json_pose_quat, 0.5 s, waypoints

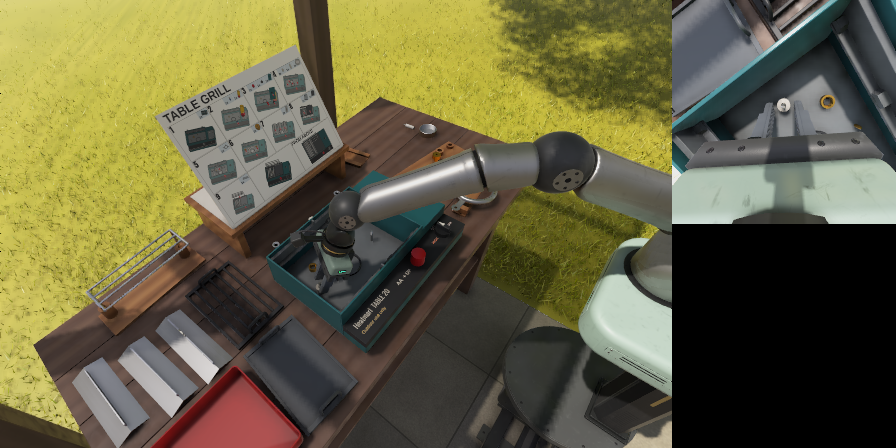R 623 494 63, 17 30 -94, 87 -49 0, 28. Base. Camera 259 778 775, 48 -46 -75, -74 -66 -7
{"arm": {"position": [0.623, 0.494, 0.063], "rotation": [0.088, -0.851, -0.496, -0.150], "gripper": 0.028}, "base": [0.000, 0.000, 0.000]}

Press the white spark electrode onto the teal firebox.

{"arm": {"position": [0.638, 0.424, 0.156], "rotation": [0.081, -0.886, -0.422, -0.173]}}
